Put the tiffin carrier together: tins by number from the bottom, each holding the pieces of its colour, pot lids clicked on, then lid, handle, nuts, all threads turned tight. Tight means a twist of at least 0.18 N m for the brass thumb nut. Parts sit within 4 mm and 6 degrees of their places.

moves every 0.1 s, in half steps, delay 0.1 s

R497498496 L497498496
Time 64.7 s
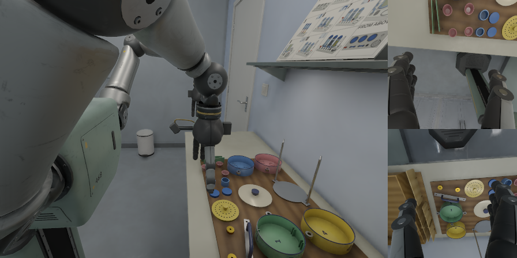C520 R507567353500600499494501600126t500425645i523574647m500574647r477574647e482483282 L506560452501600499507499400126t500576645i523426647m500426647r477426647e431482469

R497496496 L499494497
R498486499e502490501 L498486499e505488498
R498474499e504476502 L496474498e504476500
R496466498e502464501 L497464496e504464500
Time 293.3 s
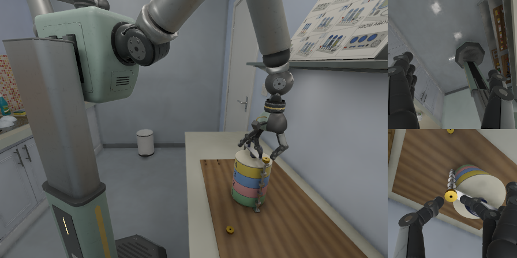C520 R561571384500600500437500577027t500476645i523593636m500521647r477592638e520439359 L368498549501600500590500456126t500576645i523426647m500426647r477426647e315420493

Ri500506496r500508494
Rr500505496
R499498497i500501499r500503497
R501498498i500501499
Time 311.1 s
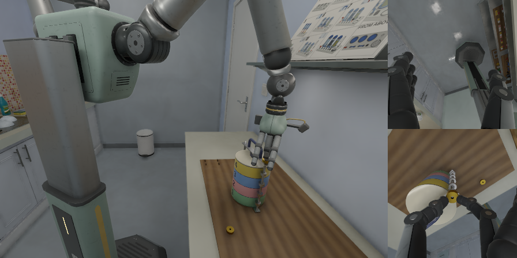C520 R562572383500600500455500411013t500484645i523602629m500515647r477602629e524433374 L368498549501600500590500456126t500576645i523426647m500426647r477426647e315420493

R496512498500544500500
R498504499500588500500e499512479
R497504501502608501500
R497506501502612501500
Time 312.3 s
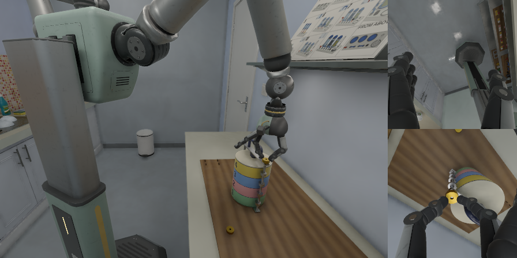C520 R562573384500600500434500575014t500484645i523602629m500516647r477602629e521441358 L368498549501600500590499456126t500576645i523426647m500426647r477426647e315420493

R499488497500460500500
R496494498500414500500
R496498498500392500500
R496498498498388499500
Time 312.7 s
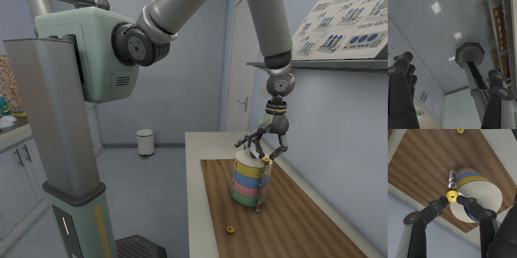C520 R562572383500600500410500544013t500484645i523602629m500515647r477602629e521438362 L368498549501600500590500456126t500576645i523426647m500426647r477426647e315420493

R496498498499390497500
R496498498501392498500
R497498496500390500500e509486536
R497500496500390500500
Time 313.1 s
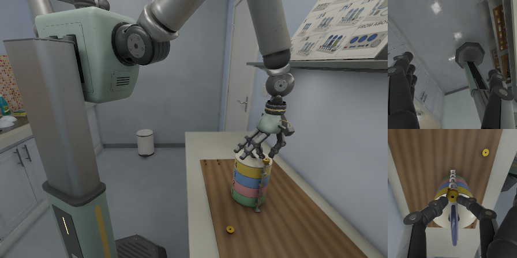C520 R562572383500600500404500472013t500484645i523602629m500515647r477602629e522435366 L368498549501600500590500456126t500576645i523426647m500426647r477426647e315420493

R499500497500392500500
R500500500500400500500
R498506499501436498500
R496512498501486498500
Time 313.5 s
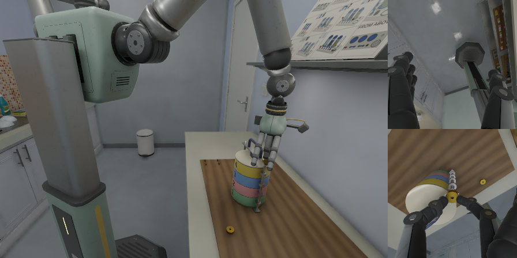C520 R562572383499600500455500411013t500484645i523602629m500515647r477602629e524433374 L368498549501600500590500456126t500576645i523426647m500426647r477426647e315420493

R496510498500544500500
R497510501502590501500m500502501
R499508502502608501500
R499508502502610501500m500503502
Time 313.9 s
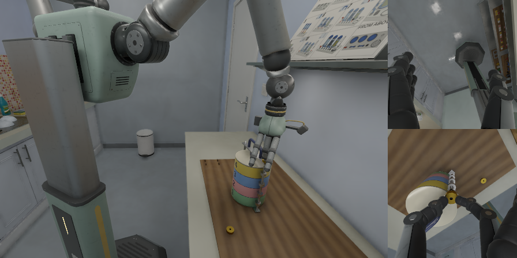C520 R562573382500600500434500425011t500484645i523602629m500512645r477602629e524434372 L367498549501600500590499456126t500576645i523426647m500426647r477426647e315420493

R498508504502612501500
R498508504500614500500m500503503
R501508503501612498500
R502508501501612498500m500504503
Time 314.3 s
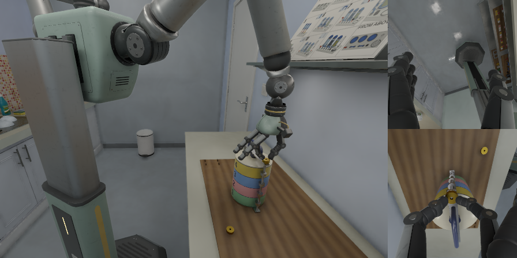C520 R561573383500600500400500498012t500484645i523602629m500513645r477602629e523437365 L368498549501600500590499456126t500576645i523426647m500426647r477426647e315420493

R500508500502612501500m500504503
R503508499502604501500
R503508499500568500500
Rm500505503
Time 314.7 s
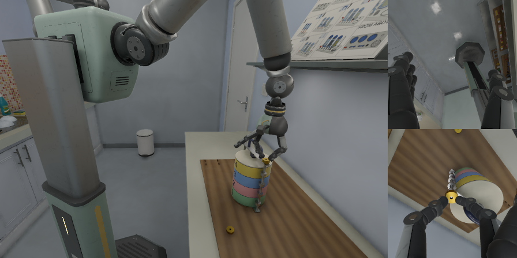C520 R562573384500600500434499575012t500484645i523602629m500513646r477602629e521441358 L368498549501600500590499456126t500576645i523426647m500426647r477426647e315420493

hold
Rm500506504
hold
Rm500507504
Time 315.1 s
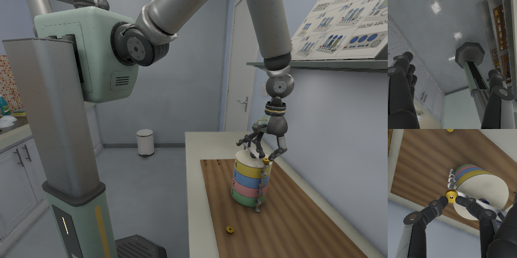C520 R562573384500600500437500578011t500484645i523602629m500513646r477602629e521441358 L368498549501600500590499456126t500576645i523426647m500426647r477426647e315420493

R499506497
R499498497
R496492498500484500500m500507503
R496492498500442500500m500500499
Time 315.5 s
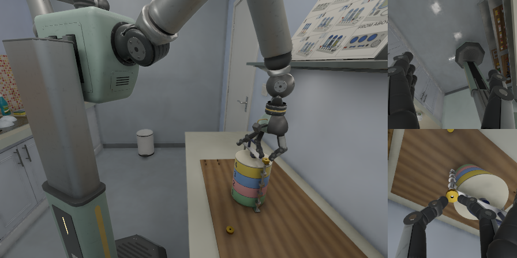C520 R562572384500600500433500574017t500484645i523602629m500519649r477602629e521440358 L368498549501600500590500456126t500576645i523426647m500426647r477426647e315420493

R496494498499406497500m500496497
R496498498499392497500
R496498498500392500500e508482535
R496498498500392500500
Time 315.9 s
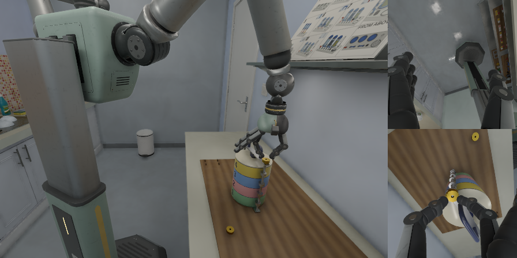C520 R562572383500600500401500517014t500483645i523602629m500515647r477602629e521437362 L368498549501600500590500456126t500576645i523426647m500426647r477426647e315420493

R499498497500392500500
R499498497500388500500
R497500496501390498500
R496500498501392498500
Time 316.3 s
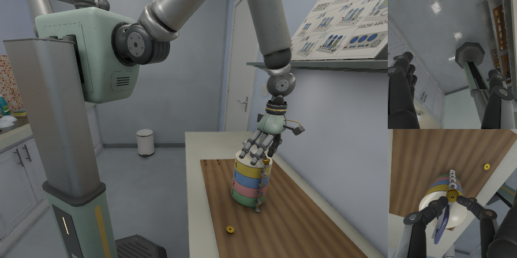C520 R562572383500600500428500431013t500483645i523602629m500515647r477602629e523433371 L368498549501600500590500456126t500576645i523426647m500426647r477426647e315420493

R498502499499408497500
R498508499498450499500
R496512498500504500500
R496508498502558501500
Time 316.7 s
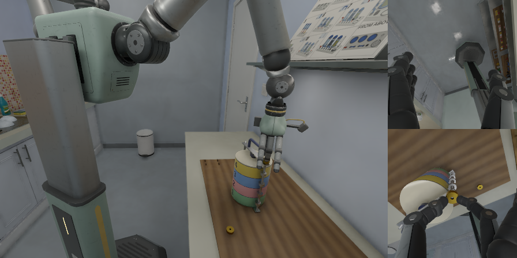C520 R562573383500600500458500409013t500483645i523602629m500514646r477602629e524433374 L368498549501600500590499456126t500576645i523426647m500426647r477426647e315420493

R498504499502596501500
R497504501502610501500t500501500
R497504501500614500500
R497504501500614500500m500500501
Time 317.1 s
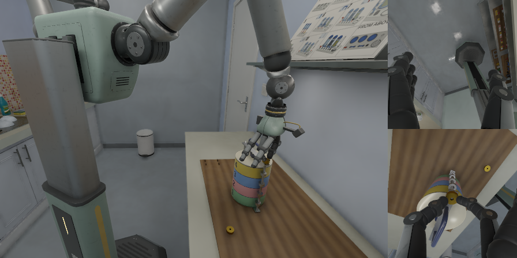C520 R562573383500600500407500463013t500484645i523602629m500514646r477602629e523436367 L368498549501600500590499456126t500576645i523426647m500426647r477426647e315420493

R499504502502612501500m500500502
R499504502502612501500
R499504502500610500500m500500502
R502504501500612500500
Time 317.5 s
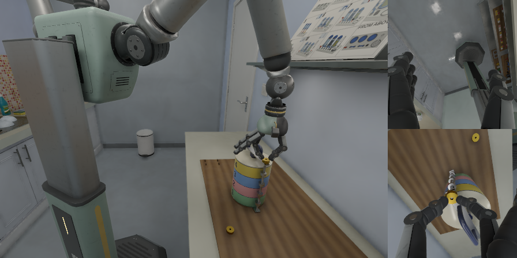C520 R561573383500600500406500534012t500484645i523602629m500514646r477602629e522439362 L368498549501600500590499456126t500576645i523426647m500426647r477426647e315420493

R502502501501596498500
R503494499501552498500
R499490497500500500500
R497492496500444500500m500501499
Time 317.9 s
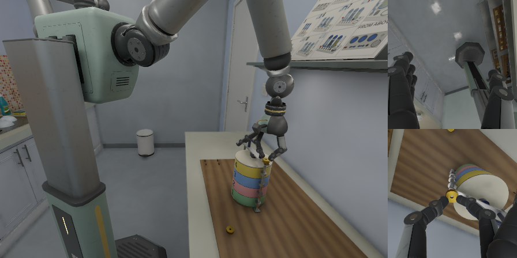C520 R562572384500600500436500577012t500484645i523602629m500515648r477602629e521441358 L368498549501600500590500456126t500576645i523426647m500426647r477426647e315420493

R496494498498406499500m500500499
R496496498498394499500
R496498498500390500500
R496498498500390500500e508482533
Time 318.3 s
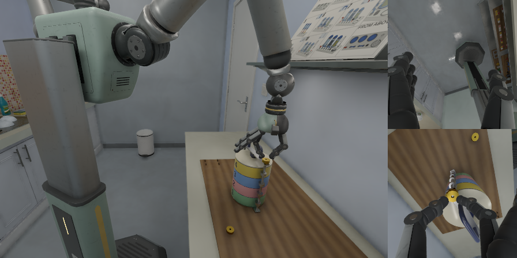C520 R562572383500600500402500518012t500484645i523602629m500515647r477602629e521438362 L368498549501600500590500456126t500576645i523426647m500426647r477426647e315420493

R497498496501390498500
R499498497501390498500
R498500499500392500500
R498498499498392499500
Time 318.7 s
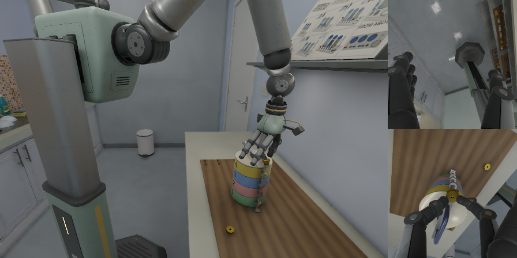C520 R562572383500600500421500439012t500484645i523602629m500515647r477602629e523434369 L368498549501600500590500456126t500576645i523426647m500426647r477426647e315420493

R498502499499408497500
R498510499500452500500
R496514498502502501500
R497508496500558500500
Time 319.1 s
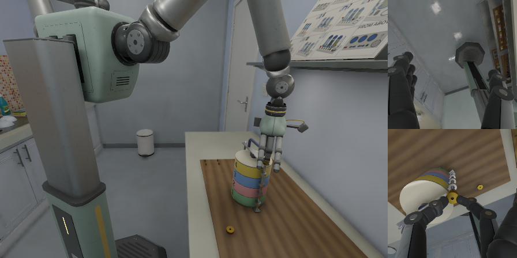C520 R562573383500600500459500409012t500484645i523602629m500514646r477602629e525434374 L368498549501600500590499456126t500576645i523426647m500426647r477426647e315420493

R496504498500596500500
R497504501502612501500
R497504501502612501500
R497504501500612500500t500499500m500501501
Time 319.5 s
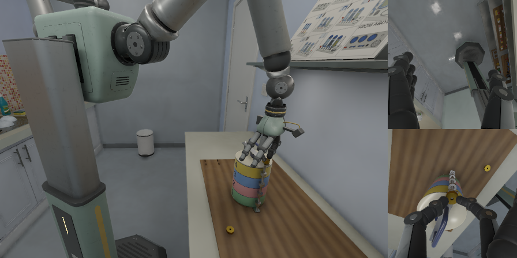C520 R562573383500600500407500463012t500484645i523602629m500514646r477602629e523436367 L368498549501600500590499456126t500576645i523426647m500426647r477426647e315420493

R499504502500612500500
R499504502502612501500
R499504502503614499500
R500504500501612498500m500502502
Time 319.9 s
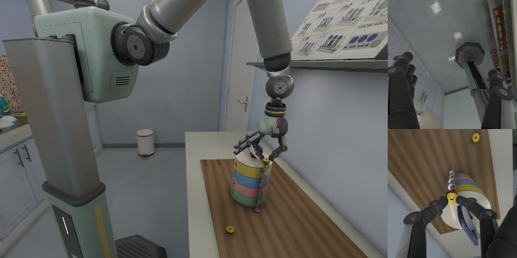C520 R561573383500600500406500535012t500484645i523602629m500514646r477602629e522439362 L368498549501600500590499456126t500576645i523426647m500426647r477426647e315420493

R500504500500594500500
R500504500500552500500t500500501
R500504500500518500500
hold
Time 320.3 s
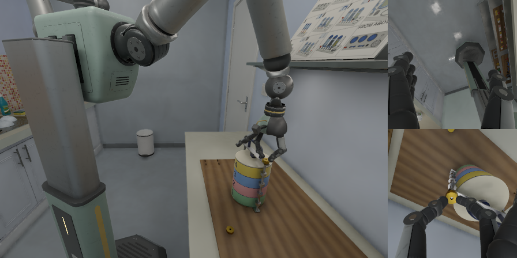C520 R561573383500600500437500578012t500483645i523602629m500514646r477602629e521441358 L368498549501600500590499456126t500576645i523426647m500426647r477426647e315420493

R501504498t500501500
Rm500503502
R501498498
R501492498500500500500
R498490499500472500500
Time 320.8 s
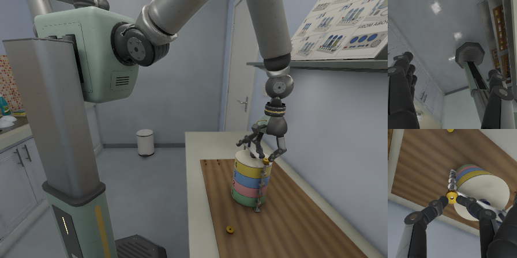C520 R562573383500600500437500578014t500484645i523602629m500516648r477602629e521441358 L368498549501600500590499456126t500576645i523426647m500426647r477426647e315420493

R496492498500426500500m500499499
R495496497500400500500e505480531
R496498498500392500500
R496498498501390498500
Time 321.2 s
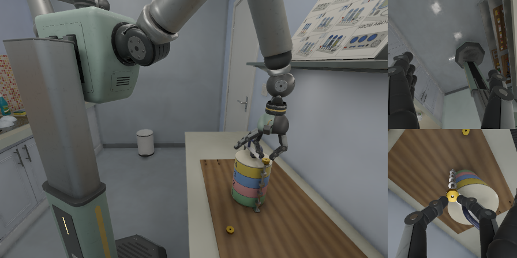C520 R562572383500600500409500542013t500484645i523602629m500515647r477602629e521438361 L368498549501600500590500456126t500576645i523426647m500426647r477426647e315420493

R499498497501390498500
R497498496498392499500
R499498497498390499500
R498498499501388498500
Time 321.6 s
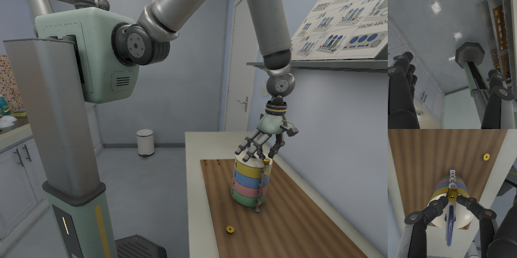C520 R562572383500600500413500452013t500484645i523602629m500515647r477602629e523434370 L368498549501600500590500456126t500576645i523426647m500426647r477426647e315420493

R498498499501390498500
R497504496500420500500
R496512498500464500500
R498512499500522500500
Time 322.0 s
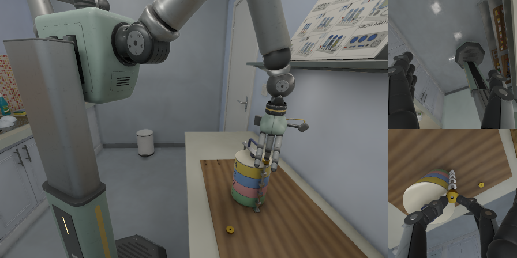C520 R562572383500600500460500408013t500484645i523602629m500515647r477602629e524433374 L368498549501600500590500456126t500576645i523426647m500426647r477426647e315420493

R498506499500574500500
R498506499500604500500
R498504499502610501500
R498504499502612501500
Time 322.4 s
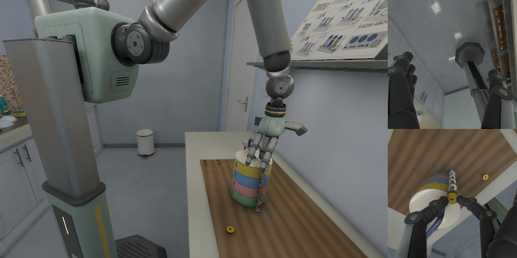C520 R562573383500600500426500433013t500484645i523602629m500515647r477602629e524435370 L368498549501600500590499456126t500576645i523426647m500426647r477426647e315420493

R497504501500612500500t500500499
R497504501500612500500
R499504502502612501500m500499500
R500504500502612501500
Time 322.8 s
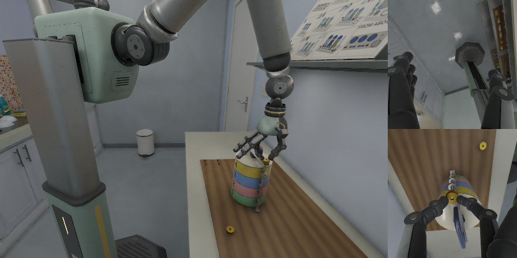C520 R561573383500600500401500511013t500484645i523602629m500515646r477602629e522438363 L368498549501600500590499456126t500576645i523426647m500426647r477426647e315420493

R500504500500612500500
R500498500500584500500
R500490500500540500500
R501488498500482500500
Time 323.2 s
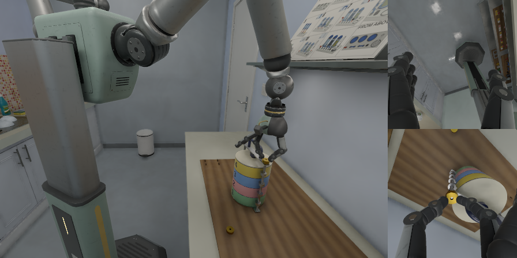C520 R562573383500600500436500577013t500484644i523602629m500514647r477602629e521441358 L368498549501600500590499456126t500576645i523426647m500426647r477426647e315420493

R498492499500428500500
R496496498498400499500t500500501
R495496497499392497500
R496498498501392498500e507480532
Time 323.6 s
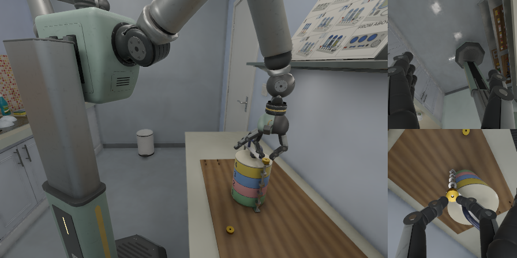C520 R562572383500600500409500541012t500484644i523602629m500514647r477602629e521439361 L368498549501600500590500456126t500576645i523426647m500426647r477426647e315420493

R497498496500388500500
R499498497500390500500
R499498497500390500500
R497500496498390499500
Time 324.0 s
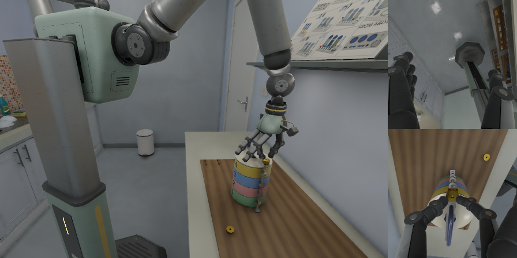C520 R562572383500600500413500451012t500484645i523602629m500514647r477602629e523434370 L368498549501600500590500456126t500576645i523426647m500426647r477426647e315420493

R497498496499392497500
R498504499501418498500
R498512499500466500500
R496512498500522500500
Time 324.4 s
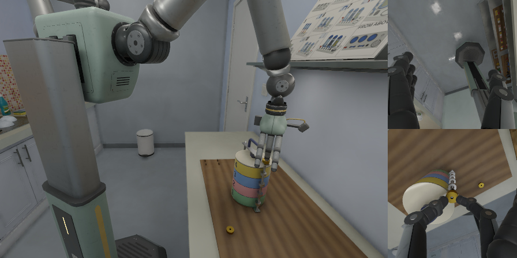C520 R562573383500600500462500407012t500484645i523602629m500514647r477602629e525434374 L368498549501600500590500456126t500576645i523426647m500426647r477426647e315420493

R498506499502574501500m500501501
R497506501502602501500
R497506501502610501500
R496506503502614501500t500500499
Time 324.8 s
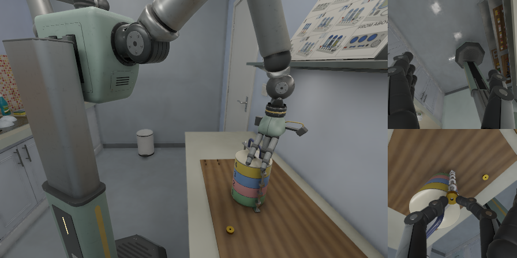C520 R562573383500600500426500433012t500484645i523602629m500514646r477602629e524435370 L368498549501600500590499456126t500576645i523426647m500426647r477426647e315420493

R496506503502612501500m500502501
R498506504500610500500
R500504504500614500500m500502502
R501504503503612499500
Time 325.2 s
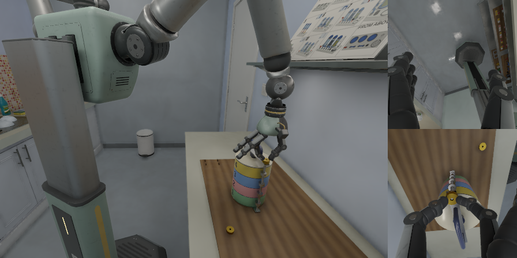C520 R561573383500600500401500510012t500484645i523602629m500514646r477602629e523438363 L368498549501600500590499456126t500576645i523426647m500426647r477426647e315420493

R500502500503610499500
R499502497500584500500
R497502496499540502500t500500501
Rm500498499
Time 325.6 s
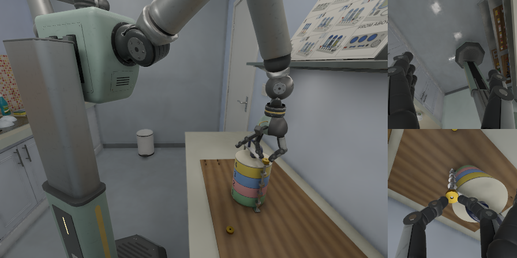C520 R562574384500600500434500575015t500484644i523602629m500517648r477602629e521442358 L368498549501600500590499456126t500576645i523426647m500426647r477426647e315420493

Rm500497499
hold
R496498498m500496499
R496490498500500500500m500496498
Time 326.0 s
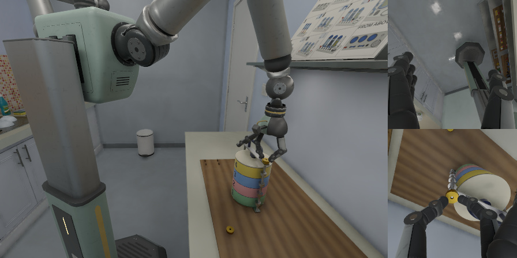C520 R562574384500600500437500578015t500484645i523602629m500517648r477602629e522442358 L368498549501600500590499456126t500576645i523426647m500426647r477426647e315420493

R497488496500472500500m500496498
R497492496500428500500m500498499
R496498498500400500500m500501500
R496498498500390500500
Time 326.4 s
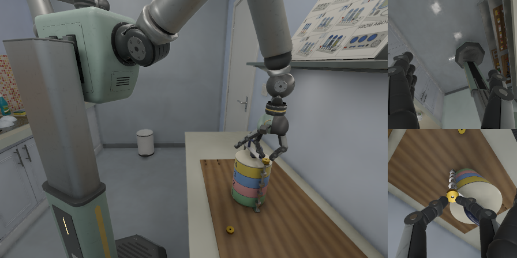C520 R562572383500600500409500542012t500484645i523602629m500513646r477602629e521439361 L368498549501600500590500456126t500576645i523426647m500426647r477426647e315420493

R496498498501388498500
R496498498501390498500
R497498496498392499500e509484536
R499498497498390499500
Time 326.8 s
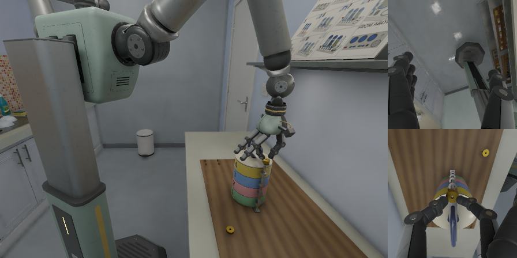C520 R562572383500600500405500470013t500484645i523602629m500514646r477602629e522436365 L368498549501600500590500456126t500576645i523426647m500426647r477426647e315420493

R498498499500390500500
R498498499501390498500
R498504499501422498500
R496512498500466500500
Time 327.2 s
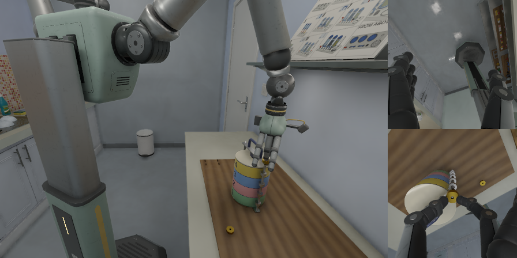C520 R562572383500600500456500410013t500484645i523602629m500514646r477602629e524433373 L368498549501600500590500456126t500576645i523426647m500426647r477426647e315420493

R498512499500522500500
R498508499500574500500
R498508499502602501500
R496508500502612501500m500501502
